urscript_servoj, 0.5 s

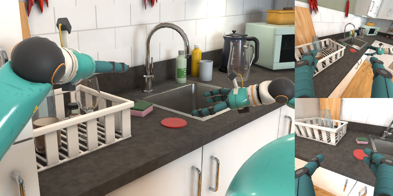R joints 0 77 43 138 -120 46 -64, 496 -339 132, 91 26 -32, 31 -94 13, 100, tips 0 -60 146, 12 57 147, -12 57 147. L joints 85 70 -3 127 -94 66 -59, 476 95 316, 60 -76 -25, -77 -63 6, 126, tips 0 75 145, 12 -74 147, -12 -74 147. Torso joints 385. Camera -115 504 471, 68 -67 -29, -70 -71 -1
servoj([0.0047, 1.3401, 0.7549, 2.4081, -2.0944, 0.8009, -1.1175]) # right
rq_move(53) # right
set_thumb([0.000, -0.060, 0.146]) # right
set_index([0.012, 0.057, 0.147]) # right
set_middle([-0.012, 0.057, 0.147]) # right
servoj([1.4890, 1.2184, -0.0536, 2.2241, -1.6455, 1.1574, -1.0296]) # left
rq_move(0) # left
set_thumb([0.000, 0.075, 0.145]) # left
set_index([0.012, -0.074, 0.147]) # left
set_middle([-0.012, -0.074, 0.147]) # left
set_torso([0.385])

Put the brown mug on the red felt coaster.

servoj([0.5652, 1.5131, 0.0628, 2.3807, -2.4759, 0.8462, -0.6993]) # right
set_index([0.012, 0.058, 0.146]) # right
set_middle([-0.012, 0.058, 0.146]) # right
servoj([1.4875, 1.2184, -0.0523, 2.2229, -1.6427, 1.1578, -1.0329]) # left
